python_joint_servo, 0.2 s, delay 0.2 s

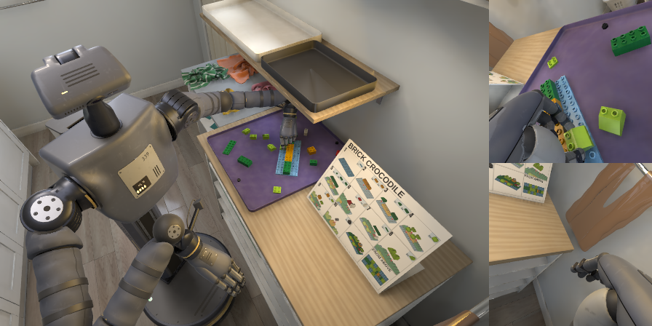R joints 64 36 -72 136 -141 101 -103, 419 -75 204, 0 0 -100, 99 15 0, 96, tips 15 -12 123, 21 106 124, 4 106 125, -13 107 122, -28 104 102. L joints -23 56 35 67 94 -97 -107, 270 608 36, 0 0 -100, -35 94 0, 14, tips 15 -26 124, 15 -66 125, 7 -45 63, -10 -43 56, -22 -42 51. Torso joints 752. Base. Camera 676 -266 976, -40 54 -74, 85 53 -7
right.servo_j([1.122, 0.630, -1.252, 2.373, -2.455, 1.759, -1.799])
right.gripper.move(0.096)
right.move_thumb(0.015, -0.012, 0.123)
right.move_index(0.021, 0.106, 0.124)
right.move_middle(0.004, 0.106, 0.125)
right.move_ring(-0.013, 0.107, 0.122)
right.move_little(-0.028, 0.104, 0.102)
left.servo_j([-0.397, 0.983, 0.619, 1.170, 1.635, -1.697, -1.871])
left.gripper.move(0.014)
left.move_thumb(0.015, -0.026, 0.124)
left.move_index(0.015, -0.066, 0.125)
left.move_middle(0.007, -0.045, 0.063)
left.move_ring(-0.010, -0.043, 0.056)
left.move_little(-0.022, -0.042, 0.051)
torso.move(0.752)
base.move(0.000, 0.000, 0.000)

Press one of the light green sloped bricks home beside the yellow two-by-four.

left.servo_j([-0.397, 0.981, 0.618, 1.177, 1.633, -1.694, -1.867])
left.gripper.move(0.000)
left.move_thumb(0.019, -0.063, 0.108)
left.move_index(0.022, -0.029, 0.108)
left.move_middle(0.007, -0.044, 0.063)
left.move_ring(-0.010, -0.043, 0.055)
left.move_little(-0.021, -0.041, 0.052)
